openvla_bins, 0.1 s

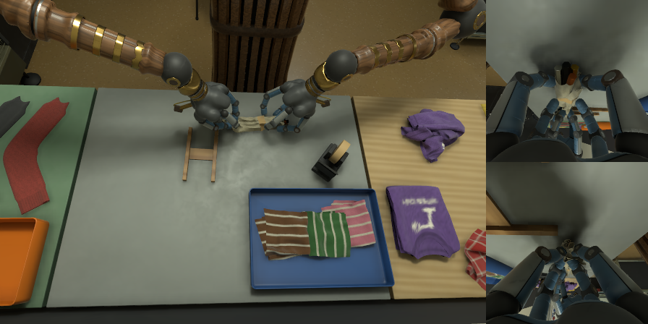R -41 -135 880, 45 34 83, 63 -77 -3, 3, tips 0 -9 180, 13 4 180, -2 13 177, -15 2 179. L 105 -147 898, -55 38 74, 69 71 14, 58, tips 0 39 178, 39 -3 178, 0 -39 178, -39 0 178. Base. Camera 800, 7 -37 -93

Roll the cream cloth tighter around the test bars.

128 128 128 128 128 128 0 128 128 128 128 128 128 128 128 128 128 128 128 129 127 127 128 128 128 54 128 122 126 120 128 125 128 136 125 136 128 125 128 128 128
